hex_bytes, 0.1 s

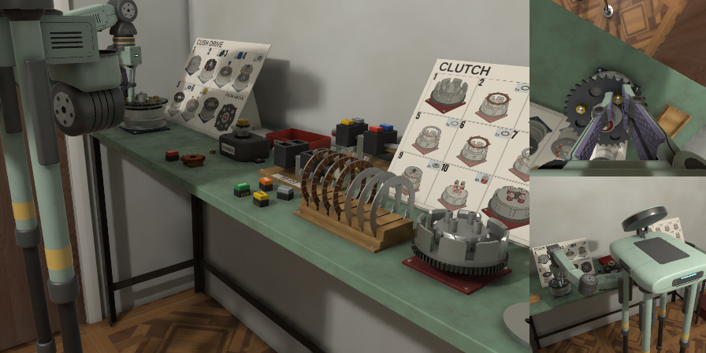R -411 249 1530, 0 100 0, -89 0 46, 13. Base. Camera 356, 0 31 95, 100 -1 0

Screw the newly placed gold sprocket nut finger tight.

800800800800800800C4D800800800
